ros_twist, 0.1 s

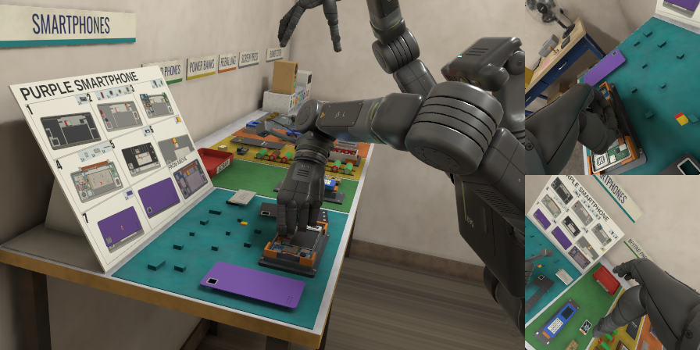R 527 -131 342, 0 0 -100, 100 0 0, 96, tips 15 -12 123, 21 106 124, 4 106 125, -13 107 122, -28 104 102. L 549 150 17, 1 0 -100, -25 -97 0, 0, tips 18 -40 105, 19 -51 106, 6 -44 68, -10 -41 61, -22 -40 55. Base. Camera 601 900 386, 0 -95 -32, -100 -3 9

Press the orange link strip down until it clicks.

right_twist: {linear: {x: 0.000, y: 0.000, z: 0.000}, angular: {x: 0.00, y: 0.00, z: 0.00}}
right_gripper: {position: 0.096}
right_thumb: {thumb_x: 0.000, thumb_y: 0.000, thumb_z: 0.000}
right_index: {index_x: 0.000, index_y: 0.000, index_z: 0.000}
right_middle: {middle_x: 0.000, middle_y: 0.000, middle_z: 0.000}
right_ring: {ring_x: 0.000, ring_y: 0.000, ring_z: 0.000}
right_little: {little_x: 0.000, little_y: 0.000, little_z: 0.000}
left_twist: {linear: {x: 0.000, y: 0.000, z: -0.006}, angular: {x: 0.00, y: 0.00, z: 0.00}}
left_gripper: {position: 0.000}
left_thumb: {thumb_x: 0.000, thumb_y: 0.000, thumb_z: 0.000}
left_index: {index_x: 0.000, index_y: 0.000, index_z: 0.000}
left_middle: {middle_x: 0.000, middle_y: 0.000, middle_z: -0.011}
left_ring: {ring_x: -0.010, ring_y: -0.010, ring_z: -0.012}
left_little: {little_x: 0.000, little_y: 0.000, little_z: 0.000}
cmd_vel: {linear: {x: 0.000, y: 0.000}, angular: {z: 0.00}}
